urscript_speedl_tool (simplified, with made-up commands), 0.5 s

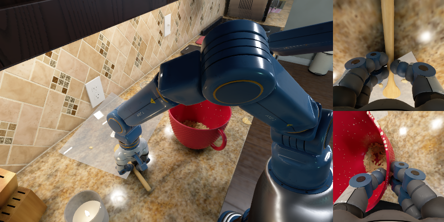R 195 433 582, -51 86 -7, 54 38 75, 1, tips 0 -13 116, 15 11 120, -15 11 120. L -104 556 360, 0 100 0, -79 0 -61, 1, tips 0 14 108, 15 -10 111, -16 -10 111. Camera 1491, 1 66 75, 100 -1 0

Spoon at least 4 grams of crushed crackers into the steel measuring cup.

right: speedl(in_tool([0.000, 0.000, 0.000, 0.00, 0.00, 0.00]), a=5)
right: rq_move(255)
right: set_thumb([0.000, 0.000, 0.000])
right: set_index([0.003, 0.000, 0.000])
right: set_middle([0.000, 0.000, 0.000])
left: speedl(in_tool([0.000, 0.000, -0.008, 0.00, 0.00, 0.00]), a=5)
left: rq_move(255)
left: set_thumb([0.000, -0.005, 0.000])
left: set_index([0.002, 0.003, -0.003])
left: set_middle([0.000, 0.003, -0.002])
